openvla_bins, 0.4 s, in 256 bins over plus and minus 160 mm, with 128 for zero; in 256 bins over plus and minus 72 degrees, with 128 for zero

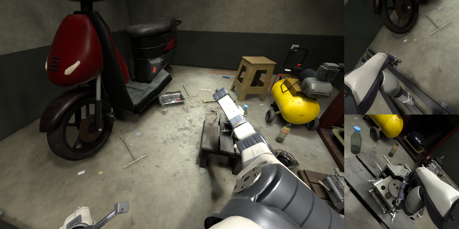R 372 35 881, 7 77 63, 99 -11 2, 0, tips 17 35 106, 19 55 108, 6 44 64, -10 41 58, -21 41 52. L -238 352 436, 0 81 59, 69 43 -58, 96, tips 15 12 123, 21 -106 124, 4 -106 125, -13 -107 122, -28 -104 102. Base. Camera 888, 0 -81 -59

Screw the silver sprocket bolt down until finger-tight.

128 128 128 127 126 127 0 127 124 129 127 131 129 128 128 129 128 128 129 128 128 128 128 128 128 128 128 128 255 128 128 128 128 128 128 128 128 128 128 128 128 128 128 128 128 128 128
